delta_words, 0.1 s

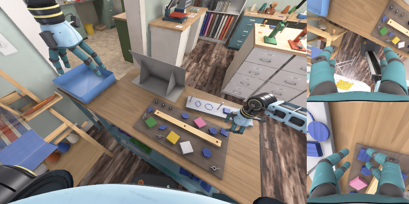R 435 554 265, 2 100 1, -29 1 -96, 39, tips 19 -28 131, 19 27 131, -19 27 131, -19 -27 131. L -244 212 313, 0 100 0, 99 0 -11, 112, tips 19 66 131, 19 -66 131, -19 -66 131, -19 66 131. Base. Camera 615, 0 78 62, 100 0 0

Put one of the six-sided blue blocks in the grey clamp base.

R left 63 down 2 near 52 tipnear 1 ccw 12 tipleft 1 open 1t500500500i500501500m500501500r500499500 L right 0 tipaway 0 B500500500
